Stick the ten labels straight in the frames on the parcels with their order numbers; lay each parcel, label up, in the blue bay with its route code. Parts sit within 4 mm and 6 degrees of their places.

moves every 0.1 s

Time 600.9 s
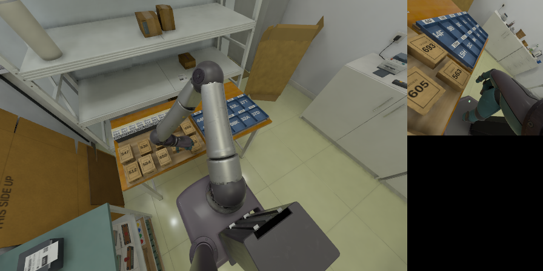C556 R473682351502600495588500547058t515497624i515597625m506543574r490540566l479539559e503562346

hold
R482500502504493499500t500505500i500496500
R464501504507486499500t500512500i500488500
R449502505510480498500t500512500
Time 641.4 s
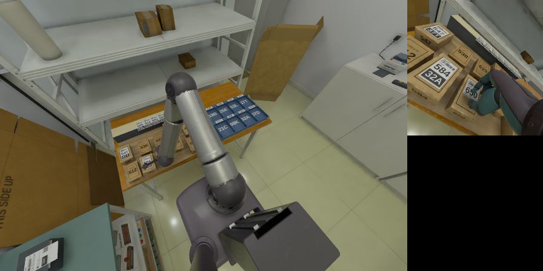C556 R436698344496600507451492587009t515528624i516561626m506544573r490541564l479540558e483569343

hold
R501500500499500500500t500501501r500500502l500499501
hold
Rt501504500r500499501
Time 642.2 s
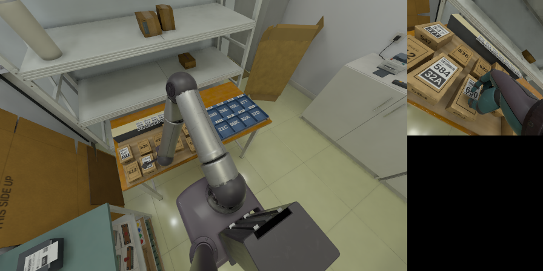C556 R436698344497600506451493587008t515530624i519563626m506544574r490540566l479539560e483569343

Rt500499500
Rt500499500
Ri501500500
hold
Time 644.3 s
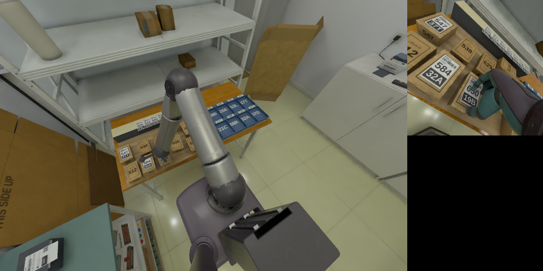C556 R435698344505599490451511586030t512509625i520564625m506544574r490540566l479539560e484564339

hold
hold
Ri500506503
Ri501502502
Ri501498502
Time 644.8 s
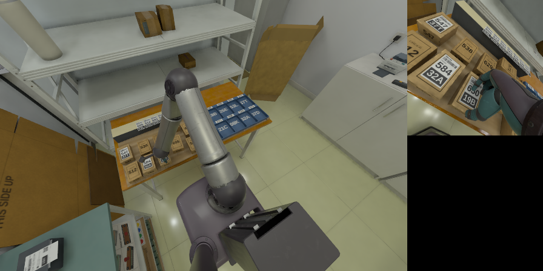C556 R435698344505599490451511586034t511505624i520565624m506544574r490540566l479539560e484564339

Ri502498502
hold
Ri501501501
Ri500504500
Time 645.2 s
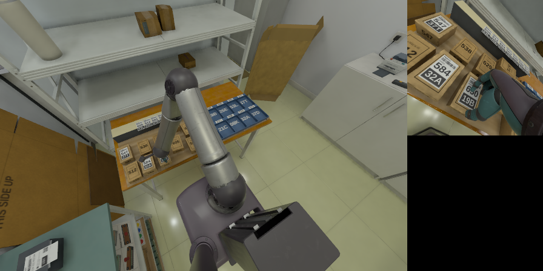C556 R435698344505599490451511587033t511505624i521562625m506544574r490540566l479539560e484564339

Ri499507499
R502503497t504507500i494510500
R502497497501500500500t504513500e503500502
R502492498503501501500t503513500e504497500
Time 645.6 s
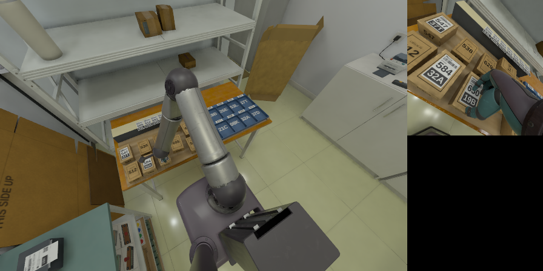C556 R436698343505599491451511587028t514513624i516569625m506544574r490540566l479539560e484564339

R500493504507501504500t501505500i498502501
R497498508510500506500t502516497i502484496m500500498r500501498l500501498
R496506508508500505500t503529492i504471490m500500497r500500497l500500497
R497510505505500503500t500502501i499506501m500500501r500500501l500500501
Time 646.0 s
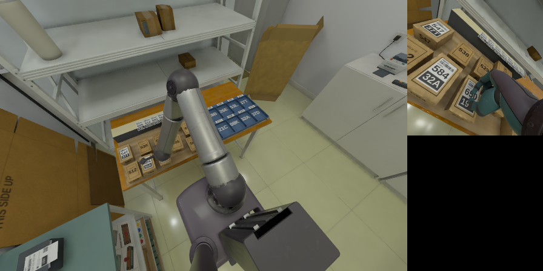C556 R434698346500600499451501587000t517536620i518550619m507544572r490540564l479539557e484566341

R499509502r500500502l500500502
R501503500
R502494499t499490502i499510502
R502487499t499489501i499507501
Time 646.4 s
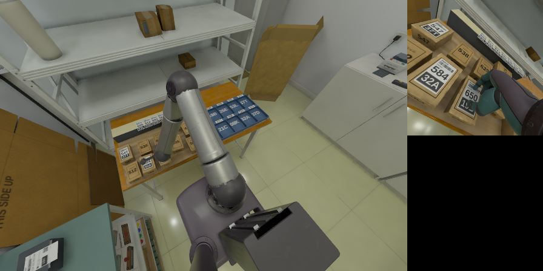C556 R434698346500600500451500587020t515523625i515572626m507544574r490540566l478539560e484568342

R502486499
Rt500499500i500500499
hold
R501499500i500498500
Rt500501500
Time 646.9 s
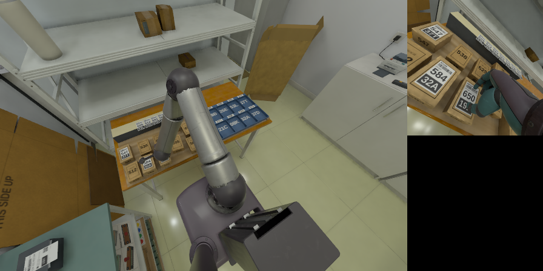C556 R434695346500600501451499587023t515520625i515573625m507544574r490540566l478539560e485564340

hold
R499495502503500502500
R495488505510500505500
R489482510516500509500
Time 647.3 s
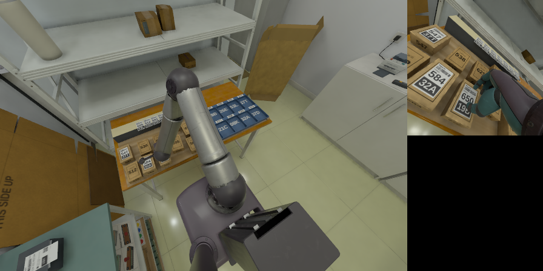C556 R433693348497600507452493587022t515521625i515572626m507544574r490540566l478539560e485564340

R484480514519500511500
R477483522520500511500
R469489531519500511500
R462495538518500510500e482526508
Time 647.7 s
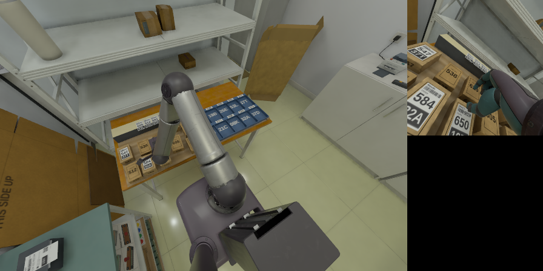C556 R424688357485595528454468583022t515521625i515572626m507544574r490540566l478539560e480567340

R458499543516500509500
R456500545515500508500
R455501546515500508500
R455501546515500509500
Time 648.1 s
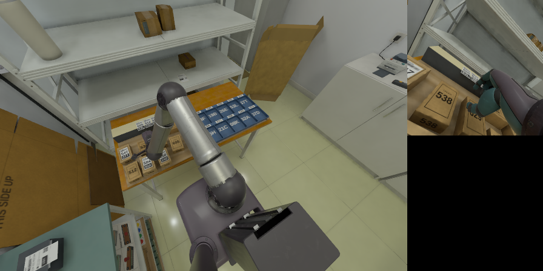C556 R408688372476587544458450576022t515521625i515572626m507544574r490540566l478539560e474577342

R457502545515500509500
R460505543516500509500
R465510541516500509500
R475512533513500507500
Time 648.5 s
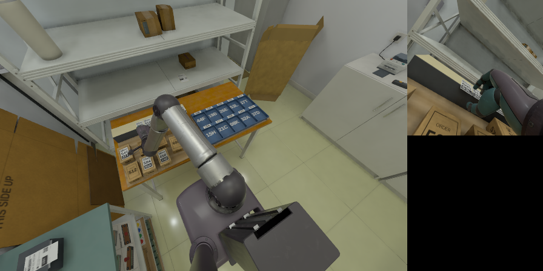C556 R396689386469576557463435567022t515521625i515572626m507544574r490540566l478539560e467590342

R486508520508500505500
hold
R500500502
hold
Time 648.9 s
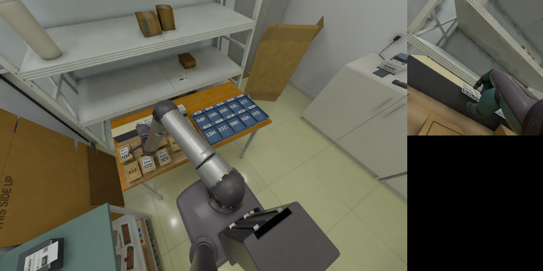C556 R392691391466571562466429562022t515521625i515572626m507544574r490540566l478539560e464597343

hold
hold
R497503507t500506500i500494500
R492507514e500514503
R489507519t500506500i500494500
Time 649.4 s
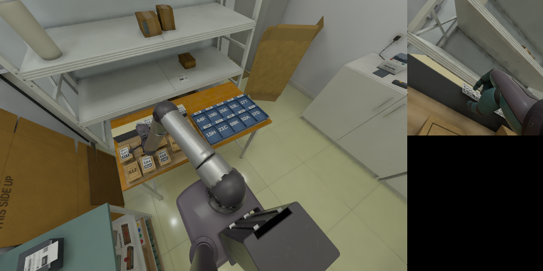C556 R391692393466571562466429562016t515525625i515568626m507544574r490540566l478539560e464599343

R490503519i500498500
R494500514t501511497i501488497m500500499r500500499l500500499
Rt500503500i500498500m499500500l501500500
Rt501511497i502489497m500500499r500500498l501500499
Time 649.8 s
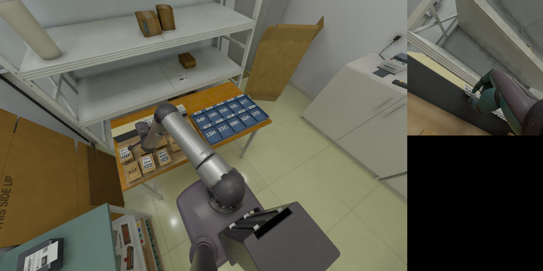C556 R388693398466571562466429562004t515533623i516560624m506544574r490540566l478539559e464602343

Rt500496501i500503501m500500501r500500501l501500500
Rt499497501i499504501r500500501
Rr500500501l500500501
R501498499t500503501i500497501
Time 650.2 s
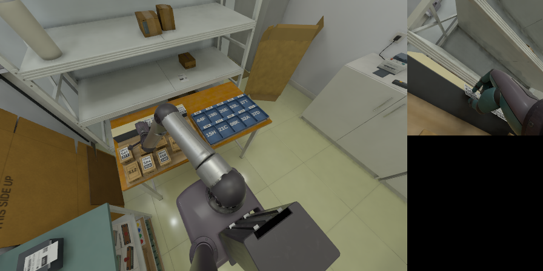C556 R388693398466571562466429562007t515531624i516562625m506544575r490540566l479539559e464602343

R502498498t500506500
R503497497t500507500i501494500
R503496496t500506500i501493500
R503496496t500505500i501493500
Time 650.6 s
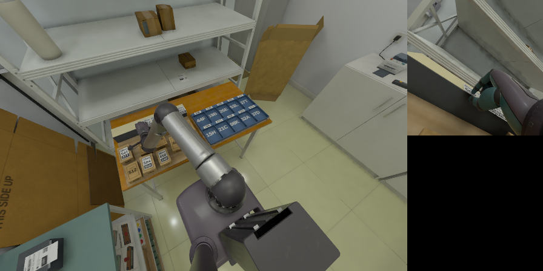C556 R388693397466571562466429562000t515537625i516557626m506544575r490540566l479539560e464601343

R503496496t500505500i501494499
Rt500504499i500494498m500500499r500500499l500500499
R502497498t501505498i501493498m500500497r500500497l500500498
Rt501505498l500500497
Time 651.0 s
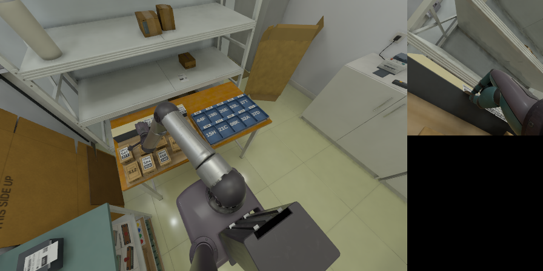C556 R389692396466571562466429562000t515540625i516552626m506544574r490540565l479539559e464600343

Rm500500497r500500497
R501492500m500500497r500501497l501501498
R501480500m500500497l500501498
R501468501
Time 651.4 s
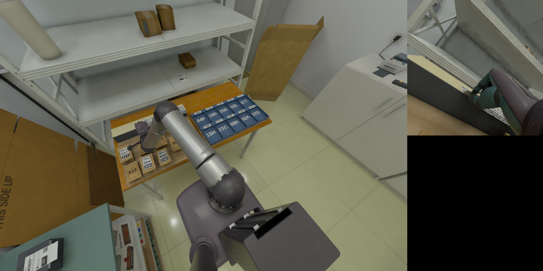C556 R389690396466571562466429562000t515540625i517552626m506544570r490541562l479540556e465598343

R501461501
R507462499499501500500
R518466494498502500500
R533476488497503500500
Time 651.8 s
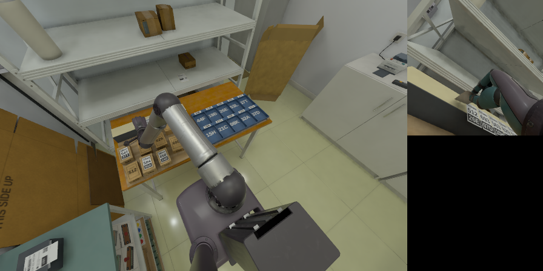C556 R390678396466571561466430563000t515540625i517551626m506544569r490541561l478540555e468587342

R547487483496504500500
R557496480496505499500e523476505
R561500478495505499500
R562502477495506499500
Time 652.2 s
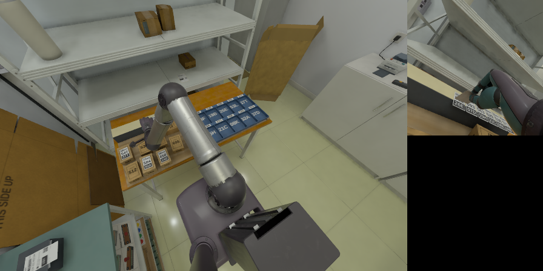C556 R407675390470574560469433568000t515540625i517551626m506544569r490541561l478540555e476578343

R563502477495506500500
R562502477495506500500
R563502477495505500500
R563503477494505499500
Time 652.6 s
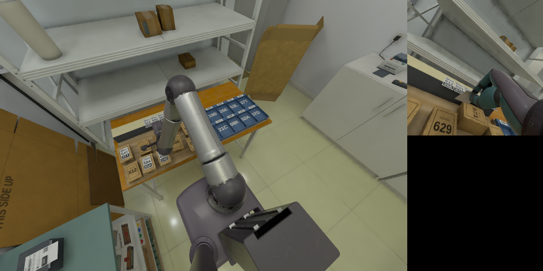C556 R425676383473577557473437573000t515540625i517551626m506544569r490541561l478540555e483572344

R563503477494506499500
R558508479495506499500e519498508
R548518483496505500500
R534521488
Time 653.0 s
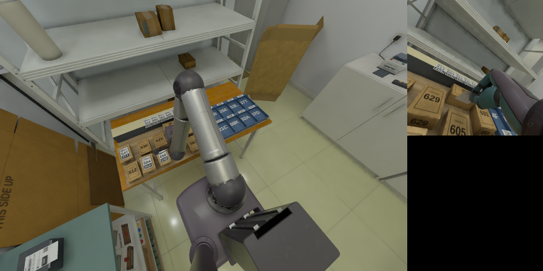C556 R447679376478581554478442578000t515540625i517551626m506544569r490541561l478540555e489571347

R518516493
R508507497
hold
hold
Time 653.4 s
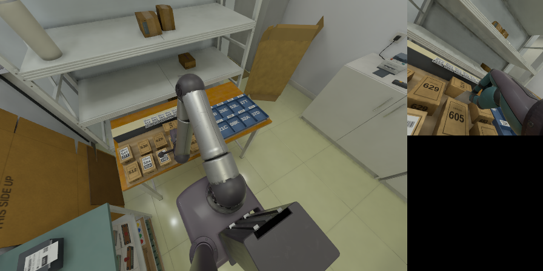C556 R452683374478582553479443579000t515540625i517551626m506544569r490541561l478540555e489574349

hold
R501508500501501501500
R502516499502502501500
R504522494
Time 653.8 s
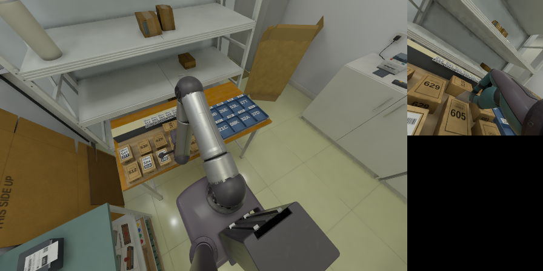C556 R452686374478581554480442579000t515540625i517551626m506544569r490541561l478540555e488577350

R506523488
R507522485
R507522486
R505519491496500499500
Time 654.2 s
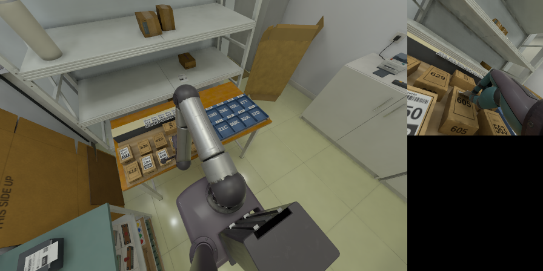C556 R454694370478581555480442579000t515540625i517551626m506544569r490541561l478540555e484587353

R503516495492500497500
R501511500487500495500
R500507502482500493500
R499504504479500492500
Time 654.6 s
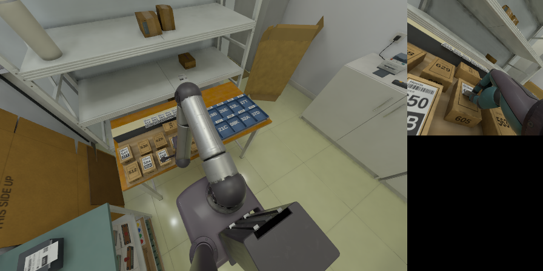C556 R454698369483588544478453585000t515540625i517551626m506544569r490541561l478540555e486585353

R499502505478500491500
R499500506478500491500
R498498505479500492500e518466488
R499498503484500494500
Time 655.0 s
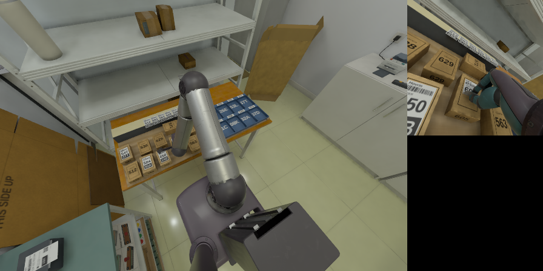C556 R454699370493598518475480595000t515540624i517551626m506544569r490541561l478540555e492572349

hold
hold
hold
hold
